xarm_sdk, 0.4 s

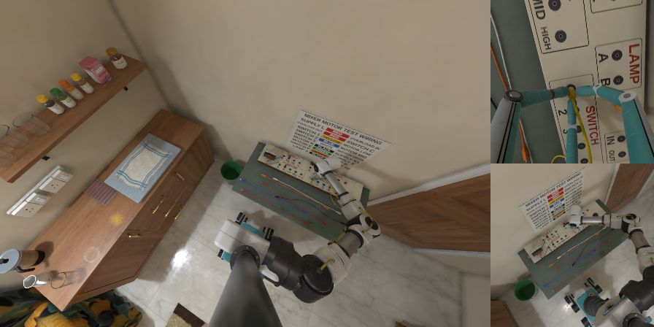R 635 -238 835, 6 0 -100, 77 -64 4, 11, tips 0 -12 199, 11 7 199, -10 6 200. Base. Camera 32 20 1992, 37 20 -91, 46 -89 -1
arm.set_servo_cartesian([634.9, -237.8, 834.8, 177.5, -1.9, 50.3])
arm.set_gripper_position(56)
arm.move_thumb(0.0, -11.8, 199.5)
arm.move_index(11.2, 6.7, 199.4)
arm.move_middle(-10.1, 5.5, 200.0)
base.move(0.0, 0.0, 0.0)

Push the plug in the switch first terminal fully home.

arm.set_servo_cartesian([633.8, -238.0, 834.1, 177.6, -1.8, 50.2])
arm.set_gripper_position(0)
arm.move_thumb(0.0, -5.3, 198.0)
arm.move_index(4.1, 2.8, 197.8)
arm.move_middle(-2.0, 1.2, 197.6)
